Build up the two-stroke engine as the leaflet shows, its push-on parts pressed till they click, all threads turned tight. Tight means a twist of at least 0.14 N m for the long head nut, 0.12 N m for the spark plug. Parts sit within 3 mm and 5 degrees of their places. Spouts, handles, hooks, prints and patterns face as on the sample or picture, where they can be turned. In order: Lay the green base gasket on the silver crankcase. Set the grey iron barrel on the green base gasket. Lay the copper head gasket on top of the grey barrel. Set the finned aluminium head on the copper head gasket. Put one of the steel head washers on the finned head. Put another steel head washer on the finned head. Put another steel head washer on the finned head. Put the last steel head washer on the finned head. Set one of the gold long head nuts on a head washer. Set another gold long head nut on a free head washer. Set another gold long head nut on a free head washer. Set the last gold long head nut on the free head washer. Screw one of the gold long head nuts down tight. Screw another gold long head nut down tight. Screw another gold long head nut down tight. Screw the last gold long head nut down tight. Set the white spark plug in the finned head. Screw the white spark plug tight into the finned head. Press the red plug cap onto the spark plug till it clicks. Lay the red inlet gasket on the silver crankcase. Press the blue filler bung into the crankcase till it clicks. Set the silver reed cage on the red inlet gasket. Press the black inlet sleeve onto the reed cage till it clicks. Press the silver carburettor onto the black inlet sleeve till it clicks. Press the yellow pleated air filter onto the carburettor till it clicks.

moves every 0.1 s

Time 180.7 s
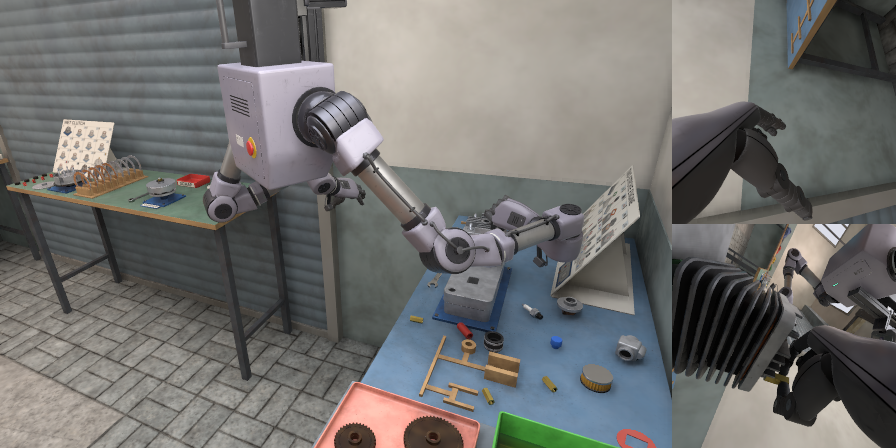C524 R608622528515504599404475516002t515533608i522554610m505544563r488543556l472540552e551609450 L502647616489574567403508475096t515512623i526395624m505394625r484394622l460398603e403620564

R500504500
R500503500
R500502500
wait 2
R500500500t501504498i499495497
Rt501500500i500499500
R500499500t500499500i500501500
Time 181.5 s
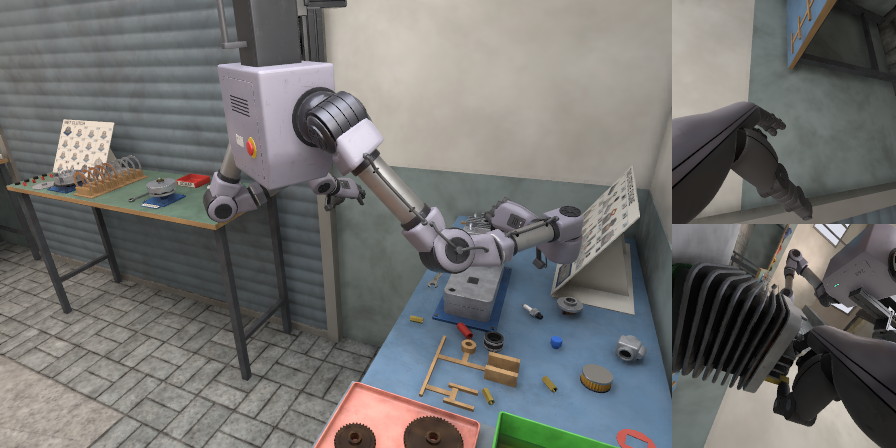C524 R608623528515504599404475516002t515533608i522555610m505544563r488543556l472540552e551609450 L502647616489574567403508475096t515512623i526395624m505394625r484394622l460398603e403620564

Rt500499500
Rt500499500i500501500
Rt500498500i500502500
Rt500494500i501506500m500500501
Ri501509499m500499505r500498504l500499504
Rt501497500i501506499m500498507r500497506l501498505
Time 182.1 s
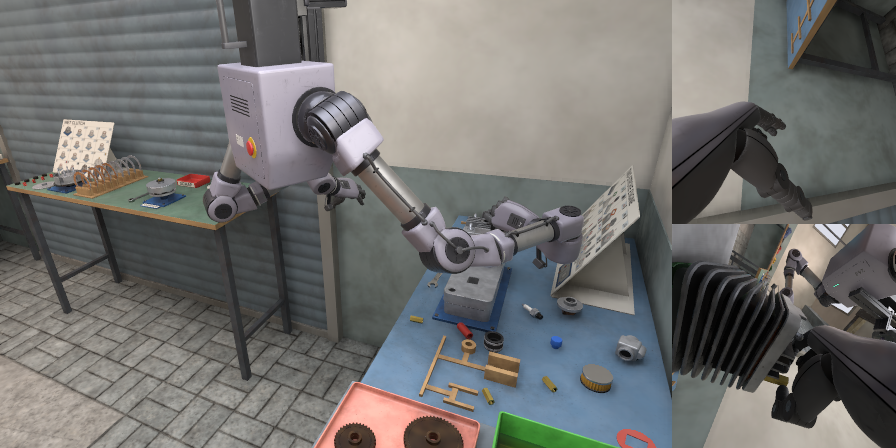C524 R608623528515504599404475516011t515527608i522561610m505544564r488542557l472539552e551609450 L502647616489574567403508475096t515512623i526395624m505394625r484394622l460398603e403620564

Rt500501500m500499507r500497507l500498505
Rt500503500m500500506r500499506l500499504
Rm500501504l500500503
hold
R500499500t500498500i500502500m500500501r500500501
